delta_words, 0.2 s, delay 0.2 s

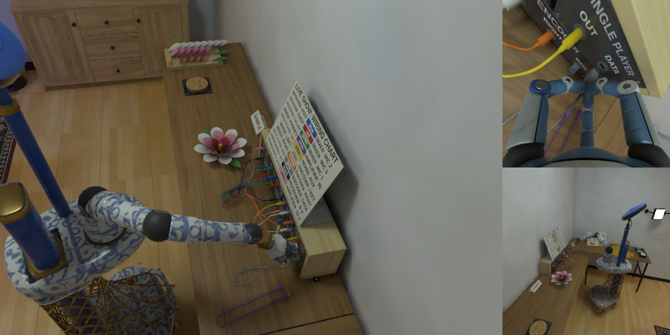R 222 1304 743, 64 76 14, 50 -27 -82, 1, tips 0 -10 133, 4 2 131, -7 7 133. Base. Camera 1430, 4 74 67, 100 -5 0

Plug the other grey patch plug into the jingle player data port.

R left 8 near 1 tipnear 1 close 1t500509494i492496494m510491492 B500500500
